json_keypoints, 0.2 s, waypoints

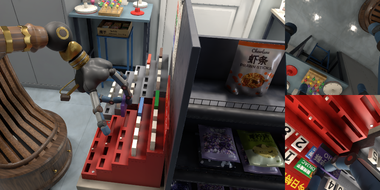R 811 -193 168, 59 12 -80, -19 98 0, 195, tips 0 -142 158, -11 0 160, 0 140 160, -31 0 185. L 426 613 404, 0 0 -100, 0 -100 0, 195, tips 0 110 179, 110 0 179, 0 -110 179, -110 0 179. Camera 1040 -727 665, -21 75 -62, 96 29 4
{"right": {"points": [740.6, -207.1, 263.9, 832.1, -299.0, 168.0, 790.8, -87.6, 168.0], "thumb": [0.0, -141.5, 157.9], "index": [-10.7, 0.1, 159.9], "middle": [0.0, 140.3, 160.4], "ring": [-31.3, 0.1, 184.7]}, "left": {"points": [426.1, 612.7, 523.9, 425.9, 505.0, 403.9, 425.9, 720.4, 403.9], "thumb": [0.0, 109.8, 178.8], "index": [109.8, 0.0, 178.8], "middle": [0.0, -109.8, 178.8], "ring": [-109.9, 0.0, 178.8]}}

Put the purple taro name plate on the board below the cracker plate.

{"right": {"points": [747.4, -210.6, 239.6, 838.9, -302.9, 144.2, 798.1, -91.4, 143.6], "thumb": [0.0, -141.7, 157.6], "index": [-11.7, 0.1, 159.1], "middle": [0.0, 139.7, 159.8], "ring": [-27.7, 0.1, 183.6]}, "left": {"points": [426.2, 612.8, 523.8, 426.1, 505.1, 403.8, 426.1, 720.5, 403.8]}}
